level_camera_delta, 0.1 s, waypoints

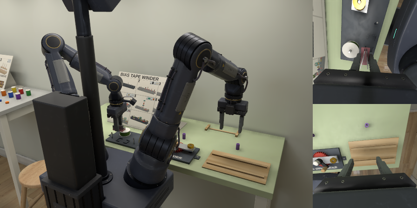R 296 510 999, 0 100 0, 88 0 -48, 65. L -199 589 1184, 0 100 0, -38 0 -92, 23. Base. Camera 663, -1 37 93, 100 2 0

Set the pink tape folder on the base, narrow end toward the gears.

R500500500500500500500 L517515479499507499490 B500499500
